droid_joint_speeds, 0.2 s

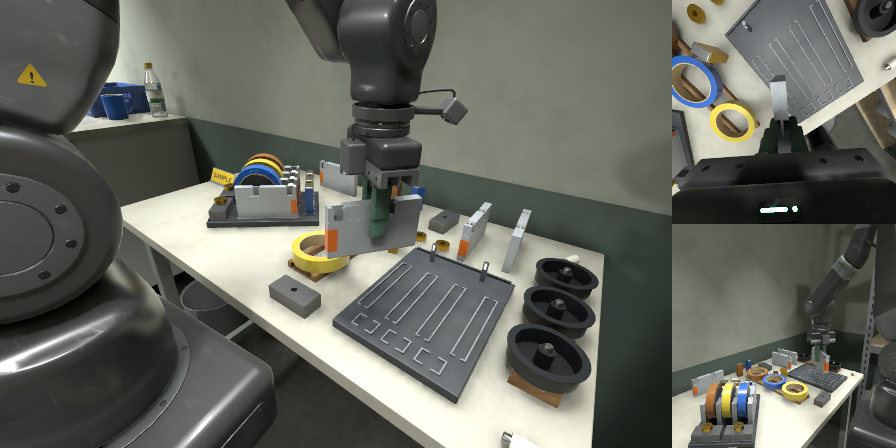R joints 13 23 115 1 43 26, 361 -134 136, 0 1 -100, -64 -77 -1, 14. Torso joints 463. Base. Camera 21 -290 331, 75 47 -46, 54 -84 1

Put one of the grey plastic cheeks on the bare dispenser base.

[0.60, 0.23, -0.37, -0.01, 0.14, -1.43, 1.00, 0.000, 0.000, 0.000, 0.00]
